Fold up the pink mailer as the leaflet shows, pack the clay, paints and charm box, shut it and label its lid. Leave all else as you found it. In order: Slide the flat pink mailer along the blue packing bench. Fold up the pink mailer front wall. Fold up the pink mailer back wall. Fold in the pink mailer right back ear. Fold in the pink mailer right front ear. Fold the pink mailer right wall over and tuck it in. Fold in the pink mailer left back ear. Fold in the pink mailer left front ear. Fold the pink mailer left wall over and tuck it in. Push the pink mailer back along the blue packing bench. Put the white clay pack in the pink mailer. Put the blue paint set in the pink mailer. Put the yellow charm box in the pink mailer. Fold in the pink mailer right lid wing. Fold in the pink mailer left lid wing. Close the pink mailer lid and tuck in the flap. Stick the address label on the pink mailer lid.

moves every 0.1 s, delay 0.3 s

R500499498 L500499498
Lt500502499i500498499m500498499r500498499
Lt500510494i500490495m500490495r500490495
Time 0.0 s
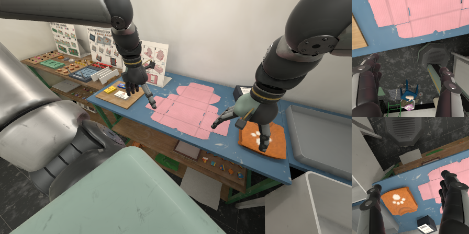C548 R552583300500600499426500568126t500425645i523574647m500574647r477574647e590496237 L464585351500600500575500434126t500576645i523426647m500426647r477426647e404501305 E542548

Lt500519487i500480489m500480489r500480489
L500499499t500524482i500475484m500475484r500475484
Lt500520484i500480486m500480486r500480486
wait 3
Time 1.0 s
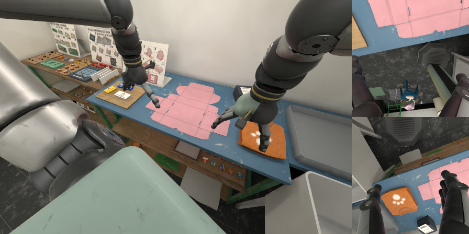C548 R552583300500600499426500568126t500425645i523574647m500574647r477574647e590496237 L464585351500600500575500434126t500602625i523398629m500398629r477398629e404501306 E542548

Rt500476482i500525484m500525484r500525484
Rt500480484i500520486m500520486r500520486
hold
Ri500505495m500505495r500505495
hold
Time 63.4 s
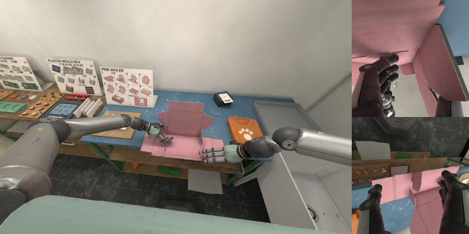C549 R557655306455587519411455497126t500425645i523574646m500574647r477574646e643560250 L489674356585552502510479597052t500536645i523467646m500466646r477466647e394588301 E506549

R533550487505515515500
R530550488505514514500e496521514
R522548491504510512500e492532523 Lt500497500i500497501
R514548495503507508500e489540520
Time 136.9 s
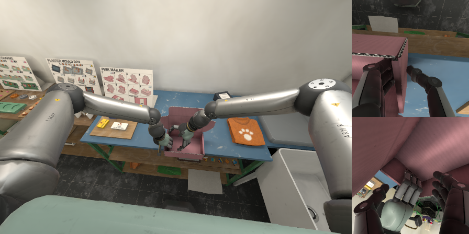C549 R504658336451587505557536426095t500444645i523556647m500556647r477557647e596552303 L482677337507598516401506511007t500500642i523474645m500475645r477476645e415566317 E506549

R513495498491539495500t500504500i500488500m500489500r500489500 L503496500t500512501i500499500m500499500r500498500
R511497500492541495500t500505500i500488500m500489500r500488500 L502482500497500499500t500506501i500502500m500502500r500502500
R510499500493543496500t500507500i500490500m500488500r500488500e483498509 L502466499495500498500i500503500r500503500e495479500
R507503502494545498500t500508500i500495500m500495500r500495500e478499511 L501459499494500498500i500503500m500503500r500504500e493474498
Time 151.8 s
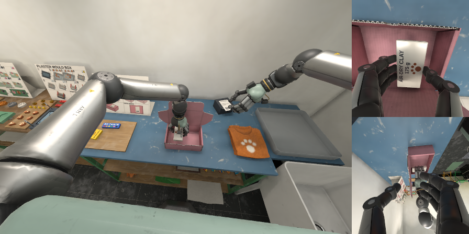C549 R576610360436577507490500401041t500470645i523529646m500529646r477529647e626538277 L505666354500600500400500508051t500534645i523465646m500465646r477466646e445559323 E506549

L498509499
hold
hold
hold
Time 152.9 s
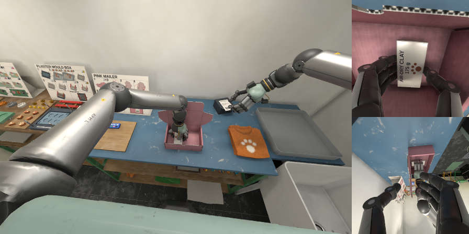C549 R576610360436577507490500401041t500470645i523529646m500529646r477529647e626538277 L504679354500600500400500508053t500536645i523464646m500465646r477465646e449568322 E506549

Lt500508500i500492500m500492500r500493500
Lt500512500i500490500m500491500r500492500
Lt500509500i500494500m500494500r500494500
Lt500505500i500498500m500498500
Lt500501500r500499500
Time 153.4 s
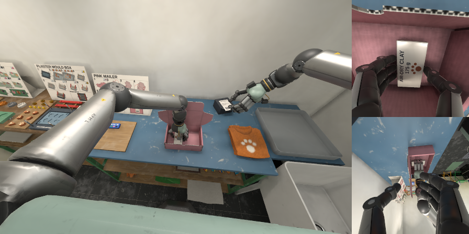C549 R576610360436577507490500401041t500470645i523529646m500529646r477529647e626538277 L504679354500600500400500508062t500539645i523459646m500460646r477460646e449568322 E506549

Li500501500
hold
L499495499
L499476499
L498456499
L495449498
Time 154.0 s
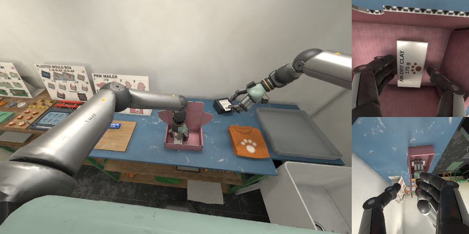C549 R576610360436577507490500400041t500470645i523529646m500529646r477529647e626538277 L504679354500600500400500508072t500546645i523456646m500456646r477456646e449568322 E506549

L489454498
L473465500e475475500
L456477501
L442486501
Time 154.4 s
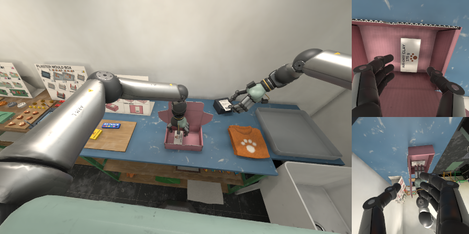C549 R576610360436576507490500400041t500470645i523529646m500529646r477529647e626538277 L503661353500600500400500508072t500546645i523456646m500456646r477456646e444559323 E506549

L435492501
L433495502500502500500
L436496503500505500500e456493485
L436497506500511501500
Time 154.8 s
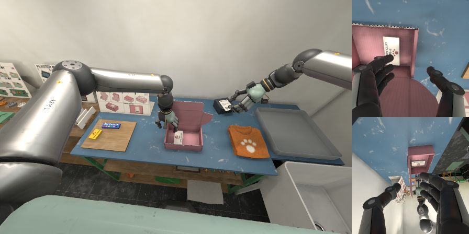C549 R576610360436576507490500400041t500470645i523529646m500529646r477529647e626538277 L484652354500600500400500508072t500546645i523456646m500456646r477456646e428550322 E506549

L438499509499518501500
L437502513499525500500
L436504516499531500500e476495486
L436505517500534500500e483495489
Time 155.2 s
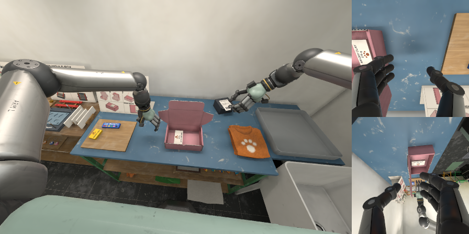C549 R576610360436577507490500400041t500470645i523529646m500529646r477529647e627538277 L456650357500600501402500520072t500546645i523456646m500456646r477456646e407547315 E506549

L438504518500536500500e487503492
L438504519500537501500e486512492
L439505518500537501500e492514496
L439506518500537500500e496513499
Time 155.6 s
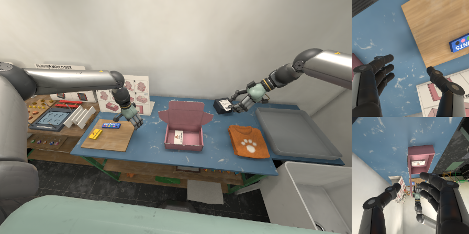C549 R576610360436577507490500401041t500470645i523529646m500529646r477529647e627538277 L429653364501600500421501562072t500546645i523456646m500456646r477456646e395545308 E506549

L437505519500537500500e503515504
L438506518500537500500e512516509
L444505517501534500500e518517512
L466501510501522501500e515513510
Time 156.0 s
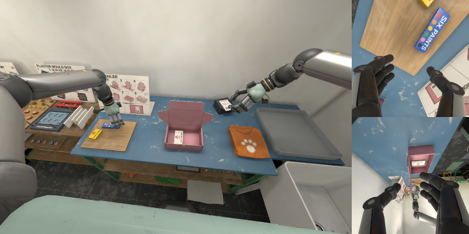C549 R576610360436577507490500401041t500470645i523529646m500529646r477529647e627538277 L402655372501600499465501594072t500546645i523456646m500456646r477456646e390550305 E506549

L488499503
hold
hold
hold
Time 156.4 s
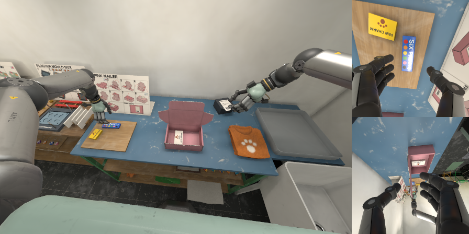C549 R576610360436577507490500401041t500470645i523529646m500529646r477529647e627538276 L382657377500600500504500600072t500546645i523456646m500456646r477456646e395556308 E506549

hold
L501499498
hold
L501499498
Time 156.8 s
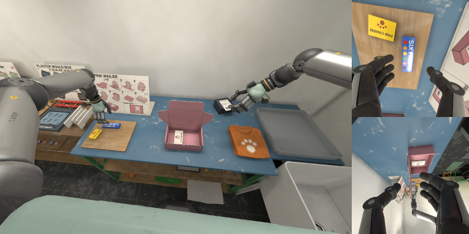C549 R576610360436577507490500401041t500470645i523529646m500529646r477529647e627538277 L382657378500600500504500600072t500546645i523456646m500456646r477456646e395556309 E506549

L501499498
hold
hold
L501518496t500496500i500504500m500504500r500504500
L502535494t500495500i500505500m500505500r500505500e508527503
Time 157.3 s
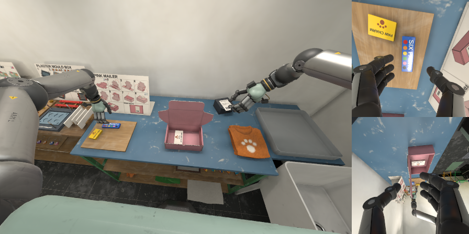C549 R576610360436577507490500400041t500470645i523529646m500529646r477529647e627538277 L382657378500600500504500600072t500546645i523456646m500456646r477456646e395556308 E506549

L502536494t500495500i500505500m500505500r500505500e509528503
L501528496t500495500i500505500m500505500r500505500e511523504
L500523497t500495500i500505500m500505500r500505500e512519504
L500519498t500499500i500501500m500501500r500501500
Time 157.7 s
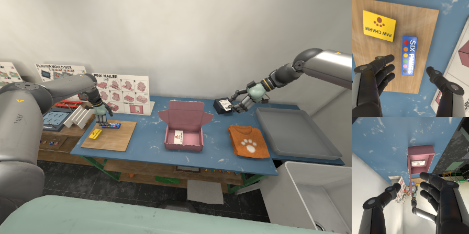C549 R576610360436577507490500401041t500470645i523529646m500529646r477529647e627538277 L383665377500600500504500600068t500544645i523458646m500458646r477459646e395561309 E506549

L501511498t500490499i500505500m500505500r500505500
Lt500499500i500501500m500501500r500501500
Lt500496500i500502500m500502500r500502500
Lt500489498i500507499m500507499r500507499
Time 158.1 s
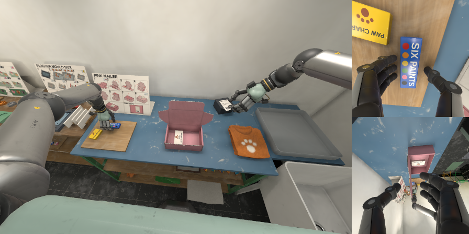C549 R576610360436577507490500401041t500470645i523529646m500529646r477529647e627538277 L383676376500600500504500600058t500539645i523463646m500463646r477463646e399569310 E506549

Lt500484497i500509499m500510499r500509499
Lt500483497i500510499m500510499r500510499
Lt500486497i500509499m500510499r500510499
Lt500488497i500510499m500510499r500510499
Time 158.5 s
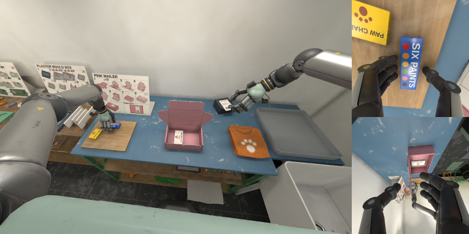C549 R576610360436577507490501401041t500470645i523529646m500529646r477529647e627538277 L383676376500600500504500600052t500535644i523465646m500465646r477465646e399570310 E506549

Li500510499m500510499r500510499
Lt500488497r500510499
Lt500487497
L501498500t500486496i500509498m500509498
L500483500
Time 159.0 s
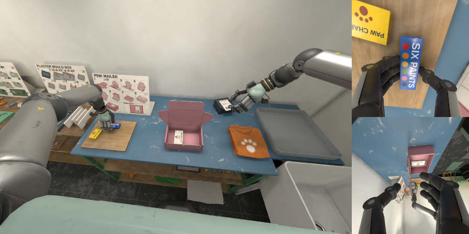C549 R576610360436577507490501401041t500470645i523529646m500529646r477529647e627538277 L383676376499600499504501600035t500525643i523472646m500472646r477472646e399570311 E506549

L500466499
L505458496501497499500
L514462493500492500500
L531474488500482500500
L549483485500472500500
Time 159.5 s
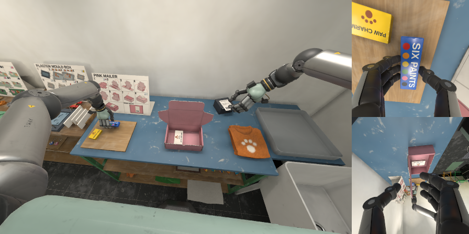C549 R576610360436577507490500400041t500470645i523529646m500529646r477529647e627538276 L383670376499600500504500600035t500525644i523473646m500473646r477473646e396564308 E506549

L558489482500466500500
L561491482500464500500
L561492481500464500500e508496506
Re498501503 L561493480500464499500e513493511
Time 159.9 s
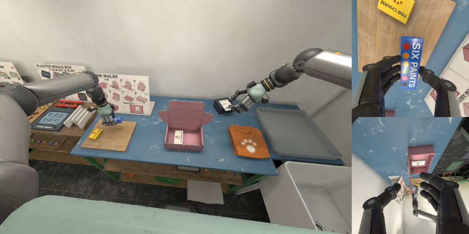C549 R576610360436577507490500400041t500470645i523529646m500529646r477529647e627538277 L396658372500600500478500598035t500525644i523473646m500473646r477473646e388557304 E506549

Re498501503 L561492480500463499500e518491513
Re498501503 L561493481500463499500e523490516
L561493482500464500500e527490518
L561493482500466499500e530492518
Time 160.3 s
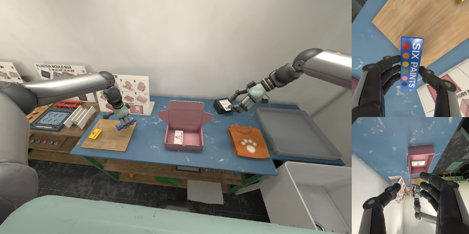C549 R576610360436577507490500400041t500470645i523529646m500529646r477529647e627538277 L423655365500600501431499573035t500525644i523473646m500473646r477473646e389556305 E506549

L559494484500473499500e533496518
L557496487500480499500e540493519
L553501490499488500500e542495518
L552501494500495500500
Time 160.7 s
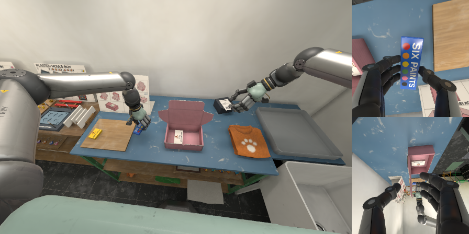C549 R576609360436577507490500401041t500470645i523529646m500529646r477529647e627538277 L449651357500600501404499528035t500525644i523473646m500473646r477473646e399551311 E506549

L553502495
L553502496
L551503495
L553502495
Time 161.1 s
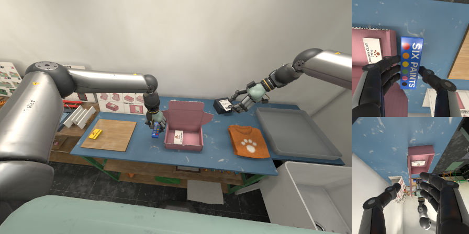C549 R576610360436577507490500401041t500470645i523529646m500529646r477529647e627538277 L474652354499600500400499508035t500525644i523473646m500473646r477473646e417550319 E506549

L553502495e552502503
L552502495e553496500
L552501495e554499496
L548502495e551505493
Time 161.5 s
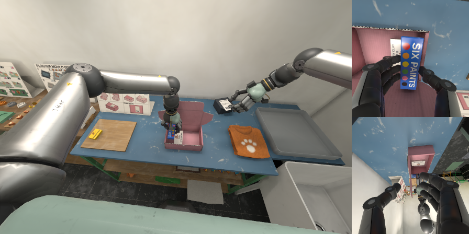C549 R576610360436577507490500401041t500470645i523529646m500529646r477529647e626538277 L497653352500600500400500508035t500525644i523473646m500473646r477473646e436553323 E506549

L530500497e533503495
L509500498
hold
hold
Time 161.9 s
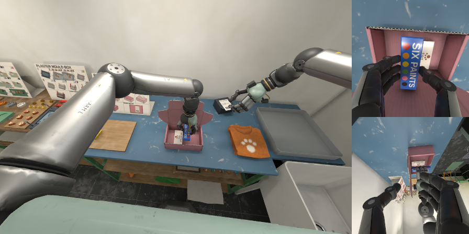C549 R576610360436577507490500401041t500470645i523529646m500529646r477529647e626538277 L520655351499600500400499508035t500525644i523473646m500473646r477473646e458553321 E506549

hold
hold
hold
L498498499
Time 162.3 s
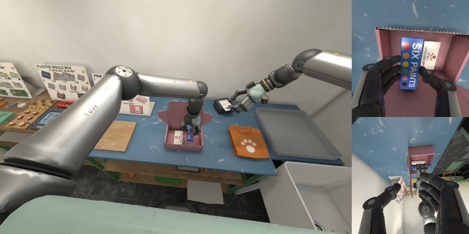C549 R575610360436577507490500400041t500470645i523529646m500529646r477529647e626538277 L522656350500600500400500508035t500525644i523473646m500473646r477473646e461554321 E506549

hold
hold
hold
hold
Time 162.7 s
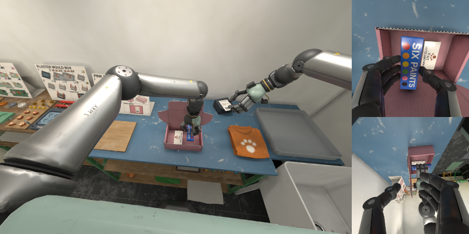C549 R576611360436576507490500401041t500470645i523529646m500529646r477529647e626538277 L522655350500600500400500508035t500525644i523473646m500473646r477473646e461554321 E506549

L498519501
L497539502500501500500
L498546501
L499542500
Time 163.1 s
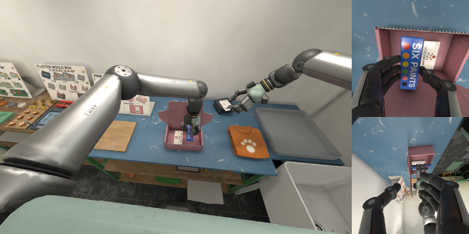C549 R576610360436577507490500400041t500470645i523529646m500529646r477529647e626538277 L522655350500600500400500508035t500525644i523473646m500473646r477473646e461553321 E506549

L499531499
L498521498
L499510498
hold
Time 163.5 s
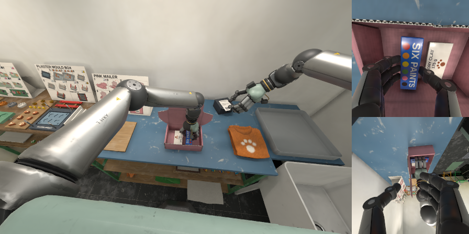C549 R576611360436577507490500401041t500470645i523529646m500529646r477529647e626538277 L522673351499600500400500509035t500525644i523473646m500473646r477473646e465565319 E506549

hold
hold
Lt500493498i500504499m500504499r500504499
Lt500499500i500500501m500501500r500500501
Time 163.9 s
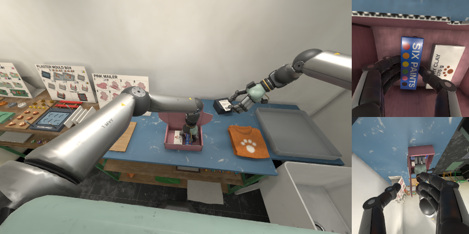C549 R576610360436577507490500401041t500470645i523529646m500529646r477529647e626538277 L522679352500600500400500509035t500526644i523473646m500473646r477473646e466569319 E506549

Lt500501500i500499500m500499500r500499500
hold
Lt500500499i500498500m500498500r500498500
Lt500501500i500498500r500498500
Lt500505500i500494500m500494500r500494500
Lt500510500i500490500m500492500r500490500
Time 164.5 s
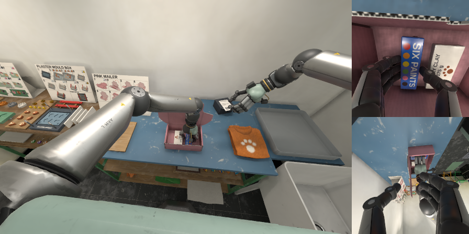C549 R576610360436577507490500400041t500470645i523529646m500529646r477529647e626538277 L521679352500600500400500509038t500528644i523472646m500472646r477472646e466569319 E506549

Lt500512500i500489500r500489500
Lt500512500i500490500r500491500
Lt500509501r500494500
Lt500507501i500495500r500496500
Li500497501r500498500
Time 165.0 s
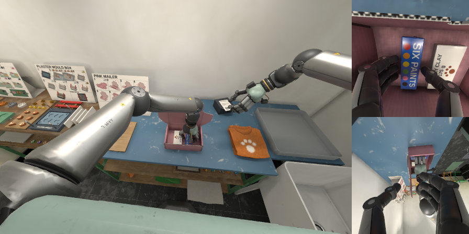C549 R576610360436577507490500400041t500470645i523529646m500529646r477529647e626538277 L522679351500600500400500509051t500534644i523465646m500465646r477465646e466569319 E506549

Lt500502501i500499501r500500501
L498487499i500501501r500503501
L498465499t500499500r500505500
L496450499t500497500i500505500m500500501e489467506
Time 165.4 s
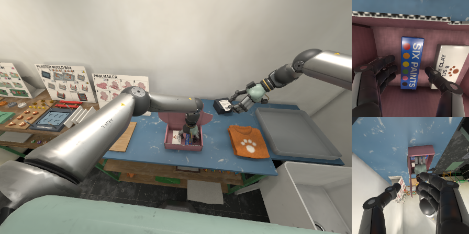C549 R576610360436577507490500400041t500470645i523529646m500529646r477529647e626538277 L522679351500600500400500509061t500542645i523459646m500464646r477459646e466569319 E506549

L492449499t500495500e487465504
L479458500i500504500m500501500
L461471501
L445484503
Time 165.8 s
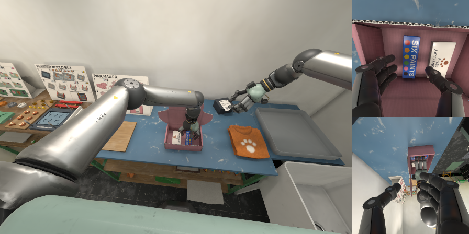C549 R576610360436577507490500400041t500470645i523529646m500529646r477529647e626538277 L521666351500600500400500509061t500542645i523460647m500463646r477463647e462561320 E506549

L436492504
L433494504e446491497
L433495502e448491493
L432495502e447492489
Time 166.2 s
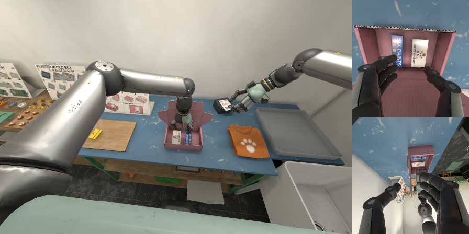C549 R575610360436576507490500400041t500470645i523529646m500529646r477529647e626538277 L506653352500600501400500509057t500539645i523463647m500464646r477464646e445551323 E506549

L432496503
L433498504
L433500503499501500500
L433501503499502500500e460497480
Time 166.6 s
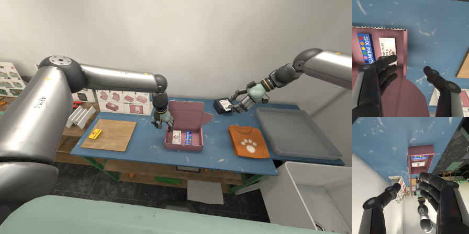C549 R576610360436577507490500400041t500470645i523529646m500529646r477529647e627538277 L478651354500600501400500509056t500538645i523463647m500465646r477464646e420546319 E506549

L434501502500502500500e464498479
L433503502500503500500e468500479
L432504502500503501500
L433504503500503501500
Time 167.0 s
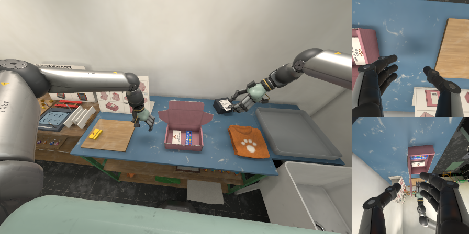C549 R576610360436577507490500400041t500470645i523529646m500529646r477529647e627538277 L449651356500600500401500511056t500538645i523463647m500465646r477464646e400545311 E506549

L434504503500503500500e476509480
L433504503500503500500e480511482
L433504502500503500500e483508484
L435504502500503500500e489510489
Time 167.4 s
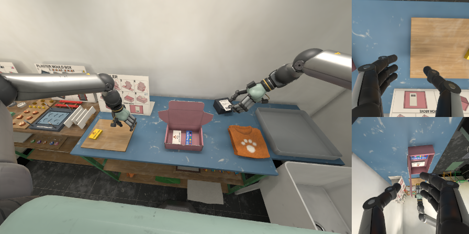C549 R576610360436577507490500401041t500470645i523529646m500529646r477529647e627538277 L419653357500600500401500515056t500538645i523464647m500465646r477464646e385546301 E506549

L434504502500503501500e491511492
L434504502501503501500
L434504503501503501500
L450503502500503501500
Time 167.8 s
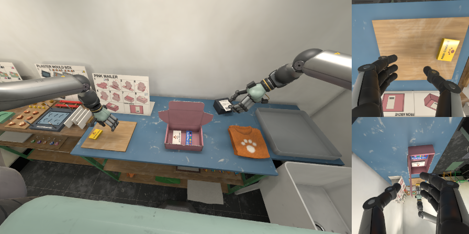C549 R576610360436577507490501401041t500470645i523529646m500529646r477529647e627538277 L390655358501600500402501519056t500538645i523464647m500465646r477464646e377550293 E506549

L477500501
hold
hold
hold
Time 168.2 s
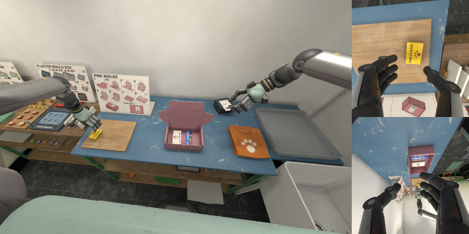C549 R576610360436577507490500401041t500470645i523529646m500529646r477529647e627538277 L363657359500600500403500524056t500538645i523464647m500465646r477464646e377554292 E506549

hold
hold
L502500499
hold
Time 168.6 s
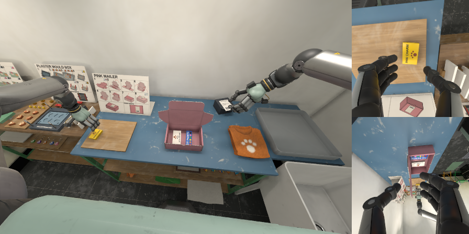C549 R576610360436577507490500401041t500470645i523529646m500529646r477529647e627538277 L362657359500600500403500524056t500538645i523464647m500465646r477464646e376554292 E506549

hold
L501498498
hold
L500502498t500501499i500498499m500497500r500498500
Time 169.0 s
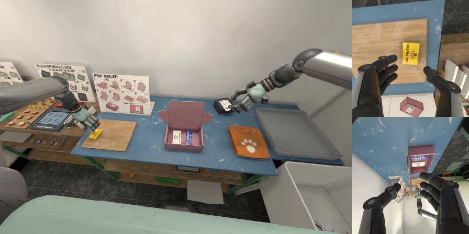C549 R576610360436577507490500401041t500470645i523529646m500529646r477529647e627538277 L362657359500600500403500524056t500538645i523464647m500465646r477464646e377554292 E506549

L500518496t500504499i500496499m500495500r500495500
L499533495i500496500m500495500
L499535496r500497500
L500529497t500502500
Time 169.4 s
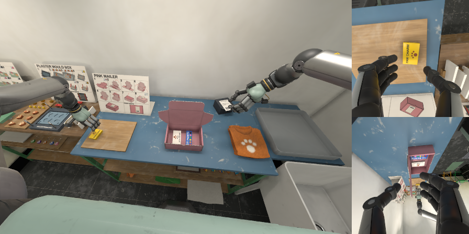C549 R576610360436577507490500400041t500470645i523529646m500529646r477529647e627538277 L362658359500600500403500524057t500538645i523463647m500464646r477463646e376554292 E506549

L500523498
L501519498
L501511499
hold
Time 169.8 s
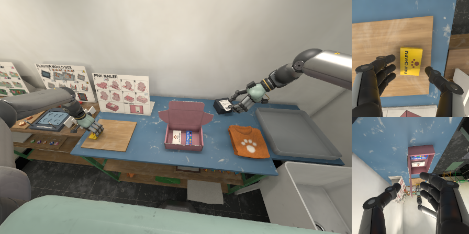C549 R576610360436577507490500401041t500470645i523529646m500529646r477529647e627538277 L362672358499600500403500524065t500542645i523459647m500460646r477459646e379562294 E506549

L500502499500500500500
Li500499500
hold
Lt500498500i500502500m500502500r500502500
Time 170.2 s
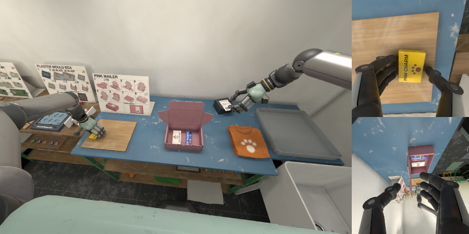C549 R576610360436577507490501401041t500470645i523529646m500529646r477529647e627538277 L361676358500600500403500524065t500542645i523460646m500460646r477460646e380565296 E506549

Lt500495500i500505500m500505500r500505500
hold
Lt500495500
Lt500495500i500505500m500505500r500505500
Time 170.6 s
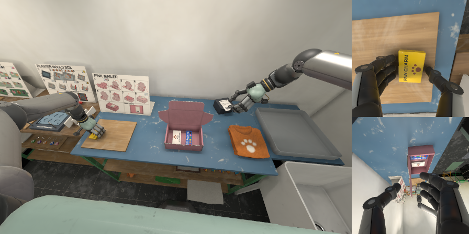C549 R576610360436577507490500401041t500470645i523529646m500529646r477529647e627538277 L361676358501600500403501524065t500542645i523460646m500460646r477460646e380565296 E506549

Lt500495500i500505500
Lt500495500m500505500r500505500
Lt500495500i500505500m500505500r500505500
Lt500495500i500505500
Lt500495500m500505500r500505500
